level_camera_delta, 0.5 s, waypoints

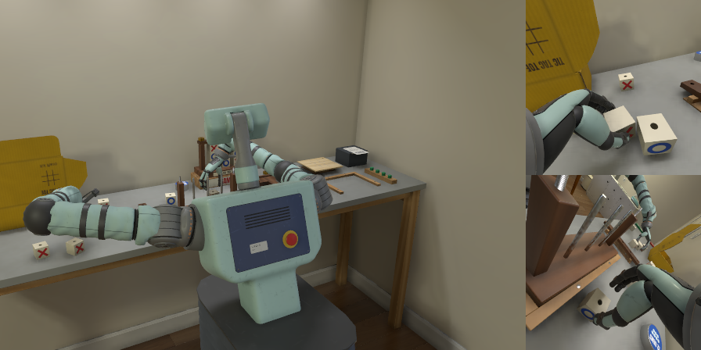R -191 663 1702, 0 100 -1, -78 0 -62, 52, tips 13 7 105, 18 71 106, 4 72 105. L -578 699 1450, 44 82 37, 64 0 -77, 34, tips 13 -16 104, 18 -63 105, 3 -63 105. Base. Camera 1526, 1 34 94, 100 -2 0

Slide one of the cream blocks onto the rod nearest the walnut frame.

R500500500500500500501t500499500i500500500m500500500 L495479481481504524486t501490498i499508499m500505499 B500500500
